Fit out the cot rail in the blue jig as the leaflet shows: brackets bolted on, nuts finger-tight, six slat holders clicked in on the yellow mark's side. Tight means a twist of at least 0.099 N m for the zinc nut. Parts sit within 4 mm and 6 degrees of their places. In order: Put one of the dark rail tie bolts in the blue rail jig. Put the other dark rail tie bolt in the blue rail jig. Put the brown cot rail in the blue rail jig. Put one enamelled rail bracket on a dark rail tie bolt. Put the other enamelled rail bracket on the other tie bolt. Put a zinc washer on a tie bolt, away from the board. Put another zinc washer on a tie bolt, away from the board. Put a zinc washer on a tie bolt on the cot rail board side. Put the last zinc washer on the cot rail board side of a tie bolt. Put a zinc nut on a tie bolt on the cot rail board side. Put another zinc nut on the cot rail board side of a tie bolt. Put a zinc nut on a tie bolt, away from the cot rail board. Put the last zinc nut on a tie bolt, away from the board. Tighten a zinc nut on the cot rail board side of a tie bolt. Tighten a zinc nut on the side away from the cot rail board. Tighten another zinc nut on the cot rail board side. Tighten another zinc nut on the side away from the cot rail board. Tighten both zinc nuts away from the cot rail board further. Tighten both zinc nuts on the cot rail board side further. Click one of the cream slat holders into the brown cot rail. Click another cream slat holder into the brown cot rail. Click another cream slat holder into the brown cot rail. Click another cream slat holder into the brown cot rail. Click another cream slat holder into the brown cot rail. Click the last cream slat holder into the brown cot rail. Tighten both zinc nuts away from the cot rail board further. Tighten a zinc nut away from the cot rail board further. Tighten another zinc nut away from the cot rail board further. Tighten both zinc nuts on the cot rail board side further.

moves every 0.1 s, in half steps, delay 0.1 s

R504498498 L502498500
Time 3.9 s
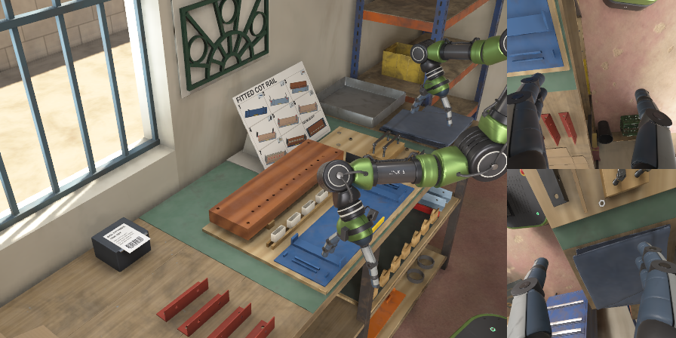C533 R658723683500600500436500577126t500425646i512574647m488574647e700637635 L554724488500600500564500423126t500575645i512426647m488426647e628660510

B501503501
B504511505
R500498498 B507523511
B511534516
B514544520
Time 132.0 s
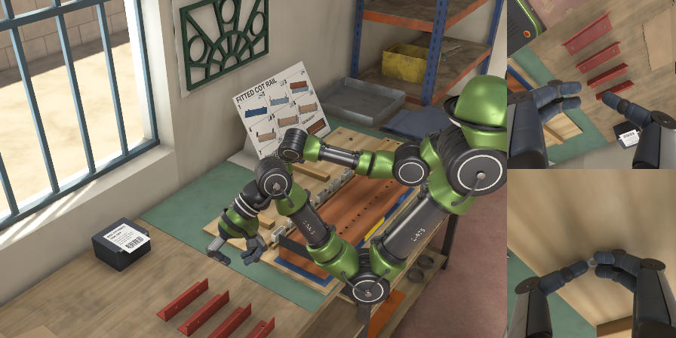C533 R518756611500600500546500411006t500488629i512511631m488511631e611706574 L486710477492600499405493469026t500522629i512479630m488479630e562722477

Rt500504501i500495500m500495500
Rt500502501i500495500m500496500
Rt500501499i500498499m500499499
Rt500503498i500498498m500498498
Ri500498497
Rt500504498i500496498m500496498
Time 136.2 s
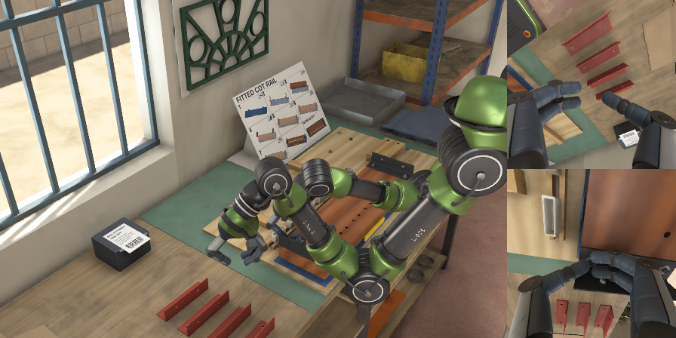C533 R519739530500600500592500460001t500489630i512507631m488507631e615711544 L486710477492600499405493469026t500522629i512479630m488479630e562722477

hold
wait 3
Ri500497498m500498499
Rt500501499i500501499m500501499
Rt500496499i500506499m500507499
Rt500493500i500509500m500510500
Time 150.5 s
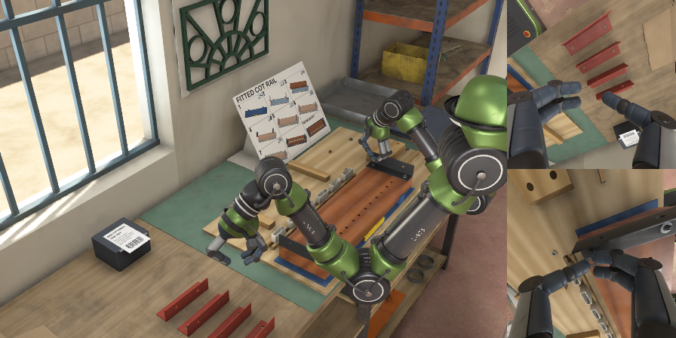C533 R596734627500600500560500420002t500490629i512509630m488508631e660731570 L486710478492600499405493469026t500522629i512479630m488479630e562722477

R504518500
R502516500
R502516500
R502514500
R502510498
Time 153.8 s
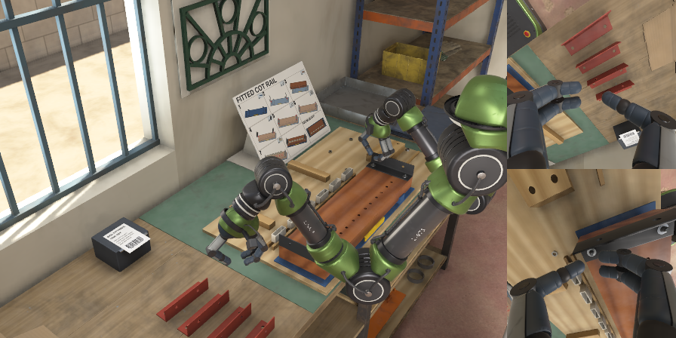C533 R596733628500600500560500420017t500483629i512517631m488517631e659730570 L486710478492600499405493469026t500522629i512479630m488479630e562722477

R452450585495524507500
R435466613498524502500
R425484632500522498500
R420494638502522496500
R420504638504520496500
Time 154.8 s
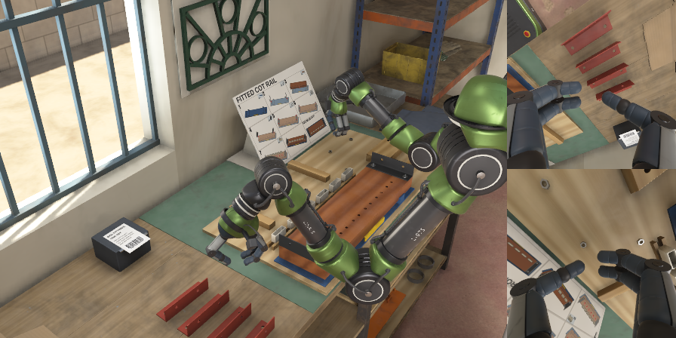C533 R569735673501600498536498407016t500483629i512516631m488516631e632712600 L486710478492600499405493469026t500522629i512479630m488479630e562722477

R492564515
R497534506
hold
hold
R502500498
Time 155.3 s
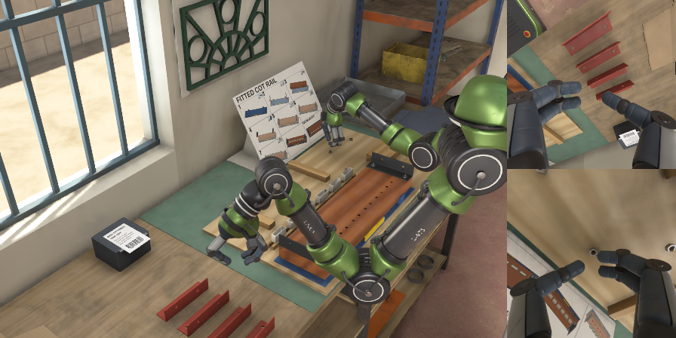C533 R567746676500600500535500406016t500483629i512516631m488516631e632712600 L486710478492600499405493469026t500522629i512479630m488479630e562722477

hold
R502512498500502500500
R500534496500506500500
R501548494502508500500
R500546496
R502532498
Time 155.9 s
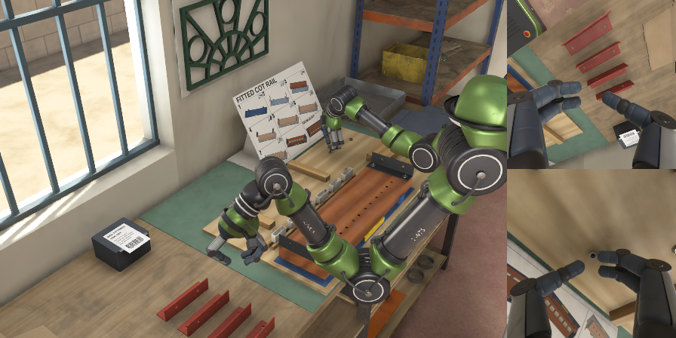C533 R567751675500600500533500406016t500483629i512516631m488516631e633713599 L486710478492600499405493469026t500522629i512479630m488479630e562722477

R502516498500500500500
hold
hold
hold
R502498500t500504501i500496500m500496500
Ri500495500m500495500
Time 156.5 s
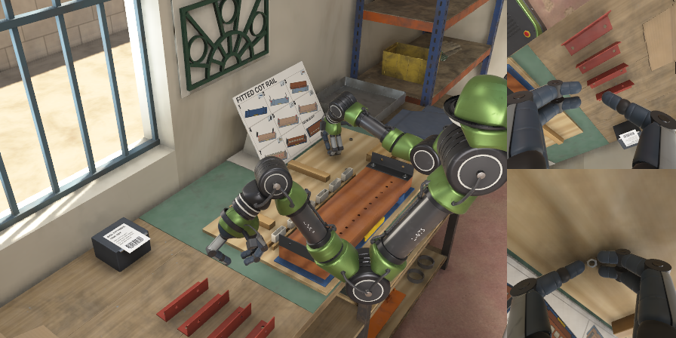C533 R567755675500600500532500405016t500483629i512516631m488516631e633713598 L486710478492600499405493469026t500522629i512479630m488479630e562722477

Rt500505500i500495500m500495500
Rt500505500i500495500m500495500
Rt500505500i500495500m500495500
Rt500505500i500495500m500495500
Rt500505500i500495500m500495500
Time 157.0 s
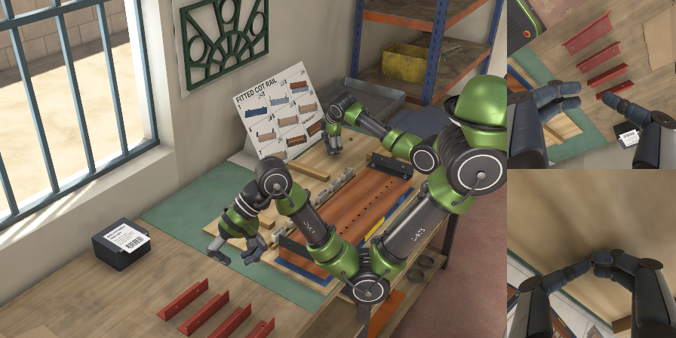C533 R567755675500600500532500405002t500490630i512509631m488509631e633713598 L486710478492600499405493469026t500522629i512479630m488479630e562722477

Rt500502499i500499499m500499499
Rt500502497i500498497m500497497
Rt500502497
Rt500505498i500495498m500495498
Rm500495498
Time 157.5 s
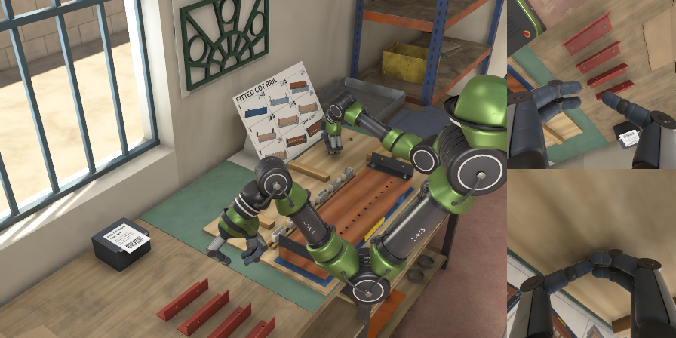C533 R567755675500600500532500405000t500492628i512508630m488507630e633713598 L486710478492600499405493469026t500522629i512479630m488479630e562722477

Rt500506498
Rt500506496i500494497m500494497
Rt500507496
hold
Rt500508495i500493496m500493496
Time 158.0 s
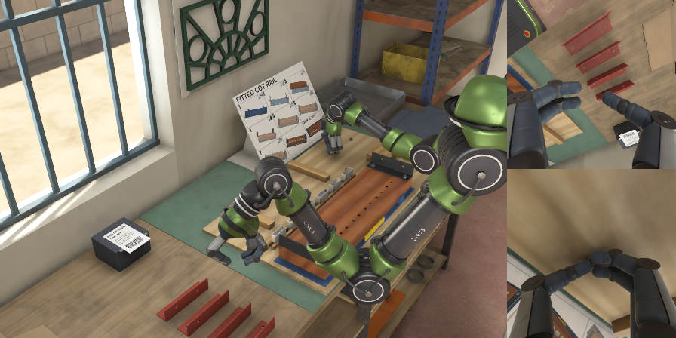C533 R567755675500600500532500405000t500492629i512508631m488507631e633713598 L486710478492600499405493469026t500522629i512479630m488479630e562722477

R502500500
R502490500
R502480498
R502468498
R499460490
R488462460500494500500
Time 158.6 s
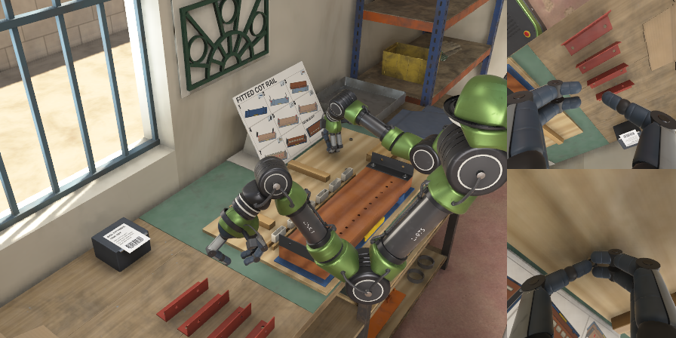C533 R567752675500600500532500405000t500492629i512508631m488507631e633713599 L486710478492600499405493469026t500522629i512479630m488479630e562722477

R475466423500488500500
R463474385500480500500
R455480362500476500500
R452482352500474500500
R451484349498474500500
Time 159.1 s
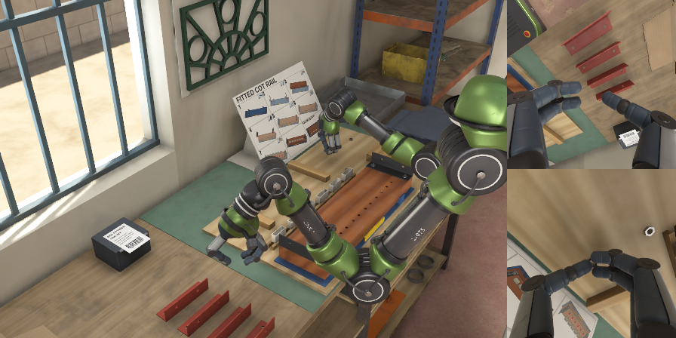C533 R561746659500600501541501409000t500492629i512508631m488507631e633717591 L486710478492600499405493469026t500522629i512479630m488479630e562722477

R451484349498476500500
R451486349498476500500
R451486348498474500500
R451484348498474500500
R451484348498474500500
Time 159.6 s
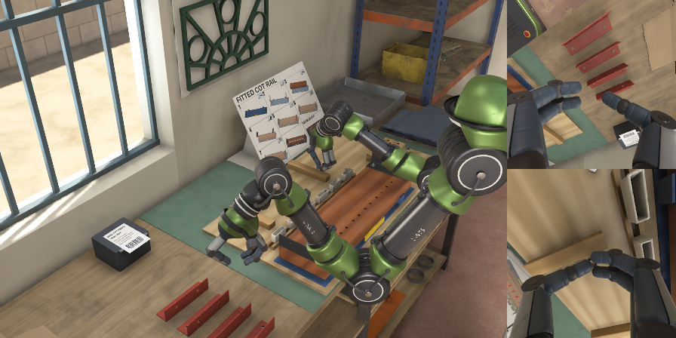C533 R551743627500600501557501418000t500492629i512507631m488507631e633721578 L486710478492600499405493469026t500522629i512479630m488479630e562722477

R451484349498474500500
R451484349498474500500
R451484349500476500500
R451482349500476500500
R453484348498474500500
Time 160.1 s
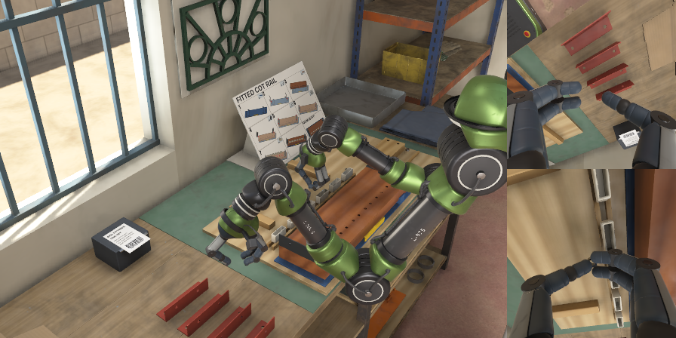C533 R540739594500600501571500430000t500492629i512507631m488507631e629721567 L486710477492600499405493469026t500522629i512479630m488479630e562722477

R453484348498474500500
R453484350498474500500
R451484349500474502500
R452484354498476502500
R459486367498478502500
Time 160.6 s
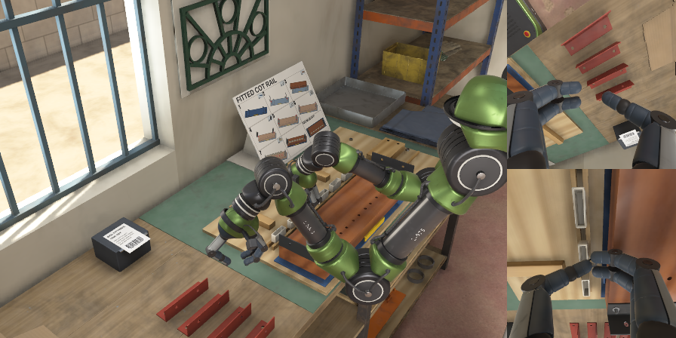C533 R529736562501600501583500445000t500492629i512507631m488507631e622717556 L486710477492600499405493469026t500522629i512479630m488479630e562722477

R465486385498482500500
R472488410500484500500
R480490429500488502500
R482492442498490502500
R486494450498492502500
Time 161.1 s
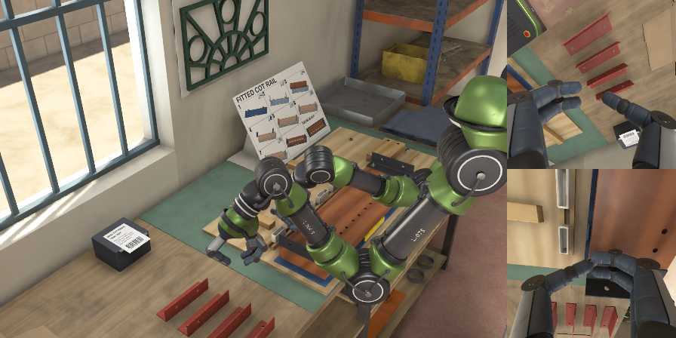C533 R522734538501600501590500456000t500492629i512507631m488507631e616711546 L486710477492600499405493469026t500522629i512479630m488479630e562722477

R492496467
R498498484
hold
hold
hold
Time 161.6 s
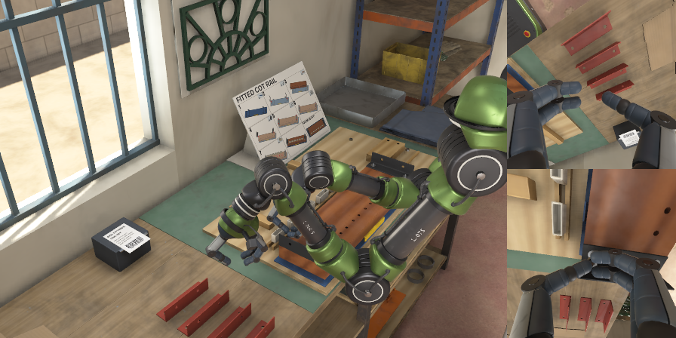C533 R519734531500600500591500460000t500492629i512507631m488507631e614709544 L486710477492600499405493469026t500522629i512479630m488479630e562722477

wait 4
R502506498
R502516496
R502520496
R502518498
R502516500
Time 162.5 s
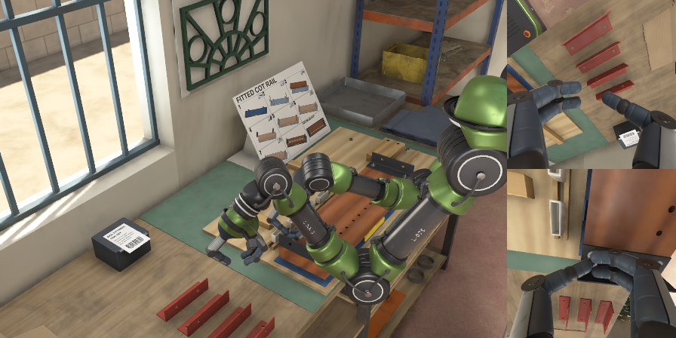C533 R519736531500600500592500460000t500492629i512507631m488507631e614710544 L486710477492600499405493469026t500522629i512479630m488479630e562722477

R504514500
hold
R504504500
hold
hold
Rt500507495i500494496m500494496
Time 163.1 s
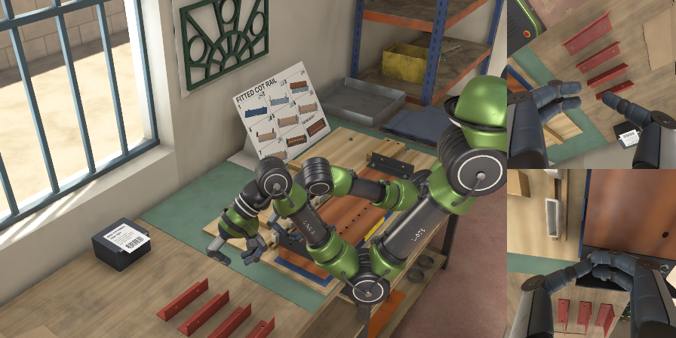C533 R519738531500600500591500460000t500492629i512507631m488507631e615710544 L486710477492600499405493469026t500522629i512479630m488479630e562722477

Rt500500498i500500498m500500498
Rt500493500i500507499m500507499
Rt500490501i500509500m500510500
Rt500489502i500510501m500510501
R502498500i500506501m500506501
Rt500498500i500502500m500502500
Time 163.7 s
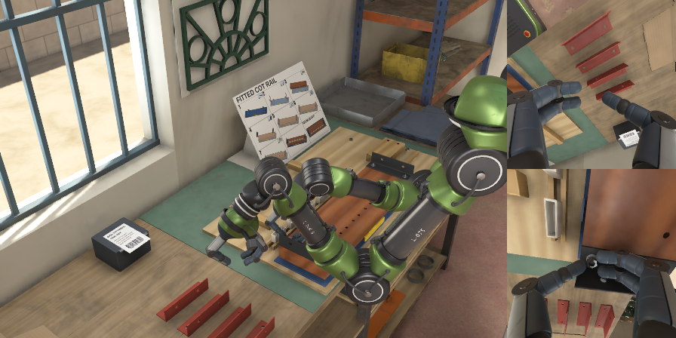C533 R519739531500600500591500460016t500482629i512516630m488516631e615711544 L486710477492600499405493469026t500522629i512479630m488479630e562722477

hold
R502490500
R502476500
R502462500
R502456500
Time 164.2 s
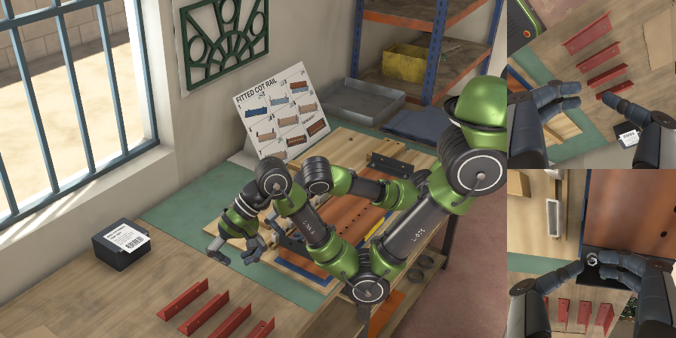C533 R519737531500600500591500460018t500481629i512517630m488517631e615710544 L486710477492600499405493469026t500522629i512479630m488479630e562722477

R504462500
hold
hold
hold
R502498500
